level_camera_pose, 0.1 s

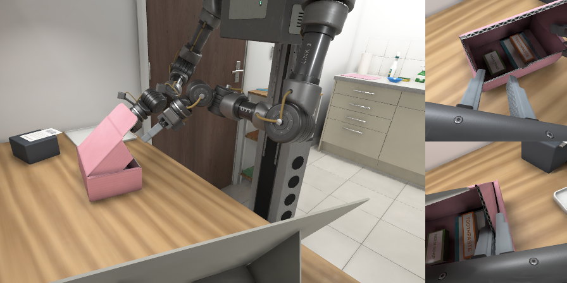R -350 366 830, -70 57 -43, -50 3 86, 2. L -183 308 718, -73 66 -17, -1 23 97, 32. Base. Camera 468, 2 40 92, 100 -6 0
R413592458430557457450503586002 L454577430427566483499523597032 B500500500

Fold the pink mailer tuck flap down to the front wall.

R412592458430556457450503586000 L454572437428569497532538586032
